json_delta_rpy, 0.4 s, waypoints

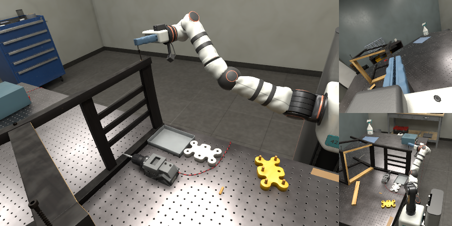R 251 -709 394, 92 -38 5, -37 -92 -15, 3. Camera 876 -182 627, -68 -47 -56, -51 86 -10

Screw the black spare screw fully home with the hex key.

{"arm": {"position": {"x": 0.5, "y": 0.9, "z": -3.2}, "rotation": {"roll": 0.0, "pitch": 0.6, "yaw": -1.8}, "grip": 0.00}}
